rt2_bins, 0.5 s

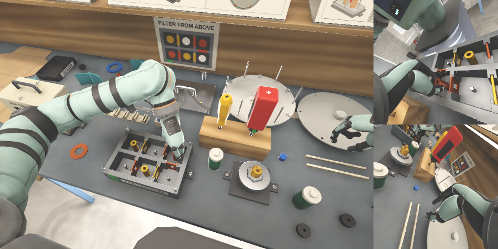R 457 -257 954, 0 0 -100, 46 89 0, 12, tips 12 22 105, 13 57 106, 6 36 62. L 356 139 898, -3 0 -100, 71 71 -2, 5, tips 13 -29 104, 13 -53 105, 6 -38 53. Base. Head 17 46. Camera 140 23 1350, 56 20 -80, 28 -96 -4

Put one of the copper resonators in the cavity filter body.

0 128 128 128 128 128 128 216 128 128 128 128 128 128 128 128 128 128 128 122 128 128 128 255 127 128 128 128 129 128 128 128 128 128 128 128 128 128
